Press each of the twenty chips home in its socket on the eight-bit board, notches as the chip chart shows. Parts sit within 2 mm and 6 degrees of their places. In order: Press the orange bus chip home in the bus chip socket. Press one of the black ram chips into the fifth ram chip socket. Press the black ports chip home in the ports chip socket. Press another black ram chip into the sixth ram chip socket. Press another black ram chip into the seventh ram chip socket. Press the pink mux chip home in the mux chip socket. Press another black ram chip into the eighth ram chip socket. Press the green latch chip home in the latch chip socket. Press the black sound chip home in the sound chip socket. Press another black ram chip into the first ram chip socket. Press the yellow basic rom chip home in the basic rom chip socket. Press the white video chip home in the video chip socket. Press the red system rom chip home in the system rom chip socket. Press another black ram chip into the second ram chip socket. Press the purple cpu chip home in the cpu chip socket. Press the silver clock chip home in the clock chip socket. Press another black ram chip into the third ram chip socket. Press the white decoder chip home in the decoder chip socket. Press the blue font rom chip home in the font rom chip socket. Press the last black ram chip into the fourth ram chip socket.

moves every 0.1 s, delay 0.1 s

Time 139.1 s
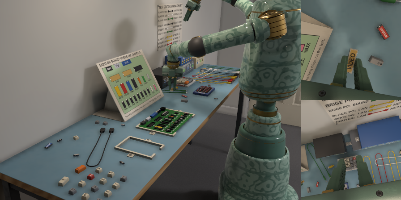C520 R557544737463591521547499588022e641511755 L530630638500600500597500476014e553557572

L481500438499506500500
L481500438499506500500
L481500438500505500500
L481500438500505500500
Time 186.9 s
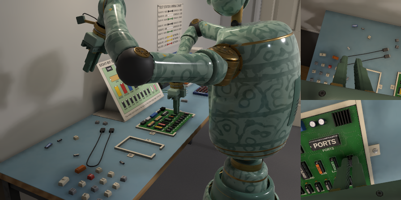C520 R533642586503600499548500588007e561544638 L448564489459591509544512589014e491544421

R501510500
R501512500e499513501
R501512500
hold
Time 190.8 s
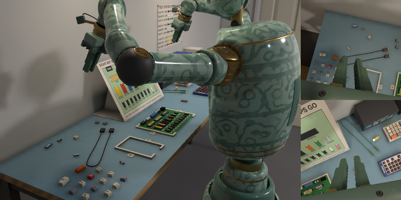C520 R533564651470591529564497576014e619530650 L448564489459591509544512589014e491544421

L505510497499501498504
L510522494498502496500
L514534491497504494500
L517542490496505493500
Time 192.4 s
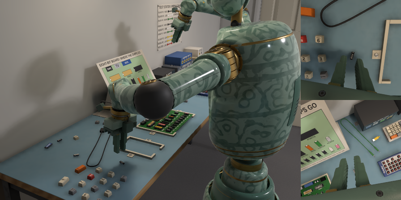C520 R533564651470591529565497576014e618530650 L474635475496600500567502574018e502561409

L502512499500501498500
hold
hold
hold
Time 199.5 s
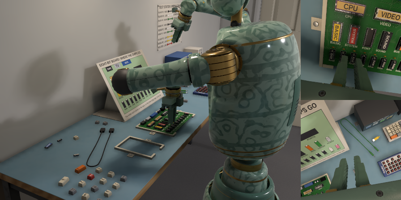C520 R533564651470591529565497576014e618530650 L523636545500600500553500585014e479573490

L457483473499532500500
L447491467499535501500
L444496465499535501500e500505438
L443499465499535501500
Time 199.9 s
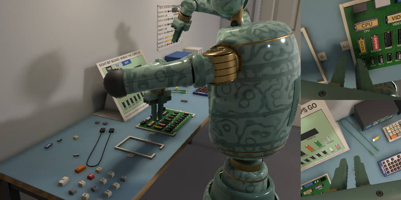C520 R533564651470591529564497576014e618530650 L505630533500600500585500553018e475568471

L442500465499536501500
L441501464499536501500
L442501464499535501500
L442500464499536501500
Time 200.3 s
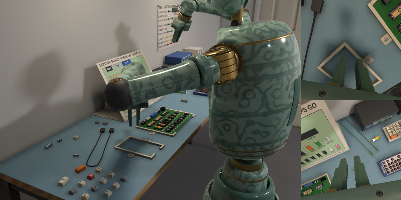C520 R533564651470591529565497576014e619530650 L481630518501600500600499505018e478570448

L443500465500536501500
L442500465500536501500
L442501464499535501500
L442504464499536501500
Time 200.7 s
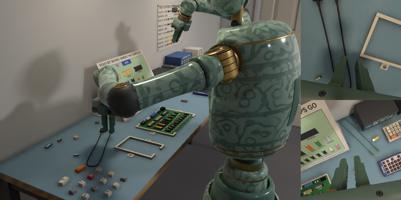C520 R533564651470591529565497576014e619530650 L458630503501600500589500455018e483570436

L444508466500536501500
L453516471500533501500
L462522477499529501500
L477524487499524501500
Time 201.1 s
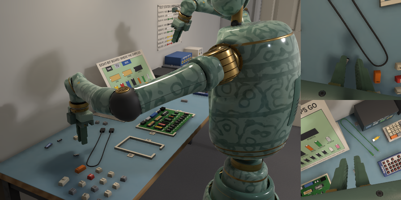C520 R533564651470591529565497576014e619530650 L437634489501600500558500418018e484573435

L489521494500518501500
L496513499500510501500
L499505500500504501500
hold
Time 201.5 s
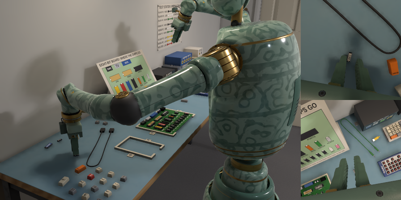C520 R533564651470591529565496576014e619530650 L432641486501600500539500408018e484577438

hold
hold
hold
L501505501
L501509502
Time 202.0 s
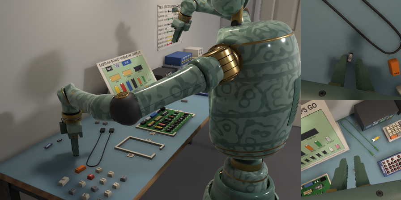C520 R533564651470591529565496576014e619530650 L432641487500600500538500408018e484577438

L501509501
L500506501
hold
hold
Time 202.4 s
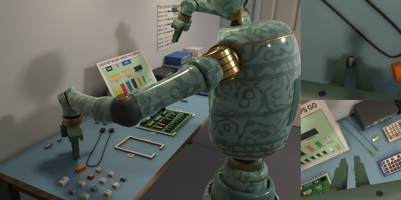C520 R533564651470591529565496576014e618530650 L432645487500600500538500408018e484578439

hold
L500500499500499500482
hold
hold
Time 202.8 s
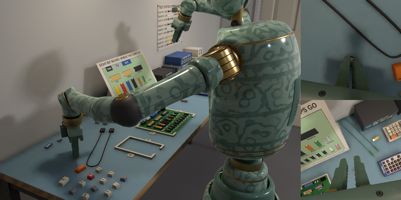C520 R533564651470591529565496576014e619530650 L432645487500600500539500408006e484579439

hold
L501500500
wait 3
L500493500
L501485500500501500500
L506476504500503500500
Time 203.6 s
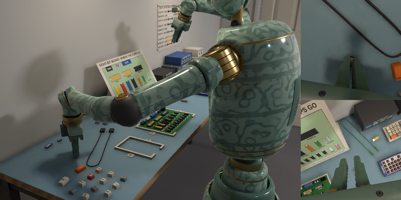C520 R533564651470591529565496576014e618530650 L432643487500600500539500408006e484578439

L513471509500505500500
L524473519500507500500
L536478528500509500500
L545486535500510500500
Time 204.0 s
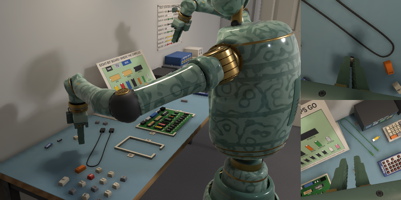C520 R533564651470591529565496576014e618530650 L439633493500600500532500405006e484574436

L549492538500510499500
L550497540500511499500
L550499540500511499500
L551500540500511499500
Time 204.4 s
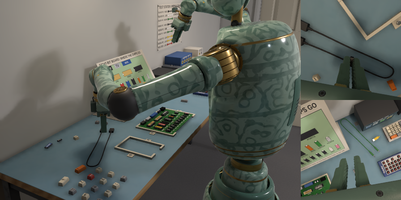C520 R533564651470591529565496576014e618530650 L458630509499600500517500401006e482574440

L551500539500510499500
L550500539501510500500
L550500540501510500500
L550500539500510499500
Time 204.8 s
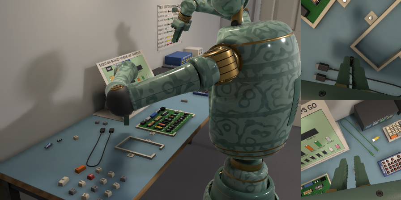C520 R533564651470591529565496576014e618530650 L479630526499600500502500400006e479576452

L550499539500511499500
L550499539500511500500
L550500538501510500500
L550500539501510499500
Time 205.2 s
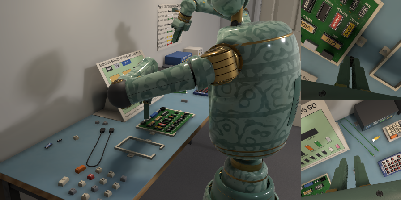C520 R533564651470591529565496576014e618530650 L499630543499600499487499401006e477578471

L550499539501510499500
L549499538500510500500e518505555
L550500538500511500500
L551503539500511499500
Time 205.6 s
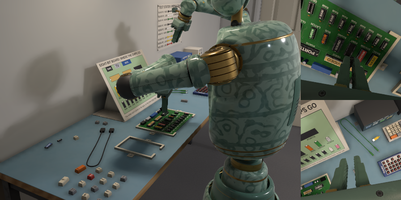C520 R533564651470591529565496576014e618530650 L520630559500600499472499404006e482579494

L548505538501510500500
L541512532501509500500
L533518525501508500500
L520520515501507499500e521521512
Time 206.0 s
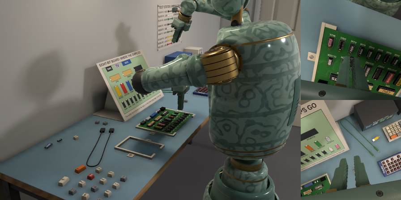C520 R533564651470591529565496576014e618530650 L538634574500600499459499409006e494581515

L509519507501505499500
L502512502
hold
hold
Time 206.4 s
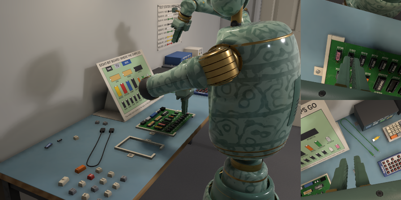C520 R533564651470591529565496576014e618530650 L542640577500600500453500411006e500588518

hold
L500502500500501500500
L500504501
L500505501
L500504500
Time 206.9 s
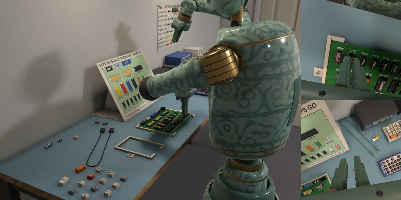C520 R533564651470591529565497576014e618530650 L542641578500600500453500412006e501588518

L500504499
L500503499
hold
hold
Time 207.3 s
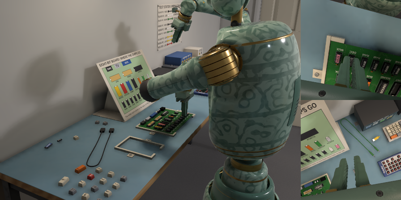C520 R533564651470591529565497576014e618530650 L542642578500600500453500412006e501589518

L500504500
L500507500
L500511500
L500513499
L500513499
